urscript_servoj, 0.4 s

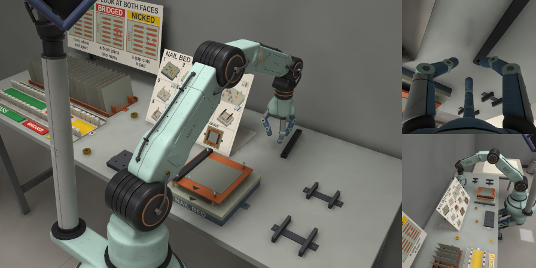R joints 6 36 71 2 66 78, 568 -56 80, -5 1 -100, 10 -100 -2, 47, tips 0 -31 147, 27 16 146, -27 16 146. Torso joints 179. Base. Camera -472 -532 853, 65 51 -56, 60 -80 -4
servoj([0.1001, 0.6239, 1.2312, 0.0284, 1.1531, 1.3625])
rq_move(171)
set_thumb([0.000, -0.031, 0.147])
set_index([0.027, 0.016, 0.146])
set_middle([-0.027, 0.016, 0.146])
set_torso([0.179])
set_base([0.000, 0.000, 0.0000])

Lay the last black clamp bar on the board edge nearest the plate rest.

servoj([0.1229, 0.8740, 0.8073, 0.0244, 1.2752, 1.3203])
rq_move(172)
set_thumb([0.000, -0.031, 0.146])
set_middle([-0.027, 0.015, 0.146])
